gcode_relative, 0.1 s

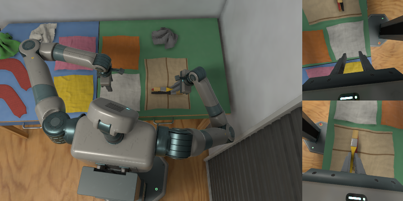R 480 -216 896, 1 41 -91, 99 9 5, 14. L 410 137 1013, 0 0 -100, -99 -13 0, 50. Base. Camera -131 -153 2357, 34 4 -94, 13 -99 1

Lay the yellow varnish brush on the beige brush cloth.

T1 G91 G1 X-0.7 Y2.6 Z-1.6 A0.0 B0.1 C0.3 S9.3
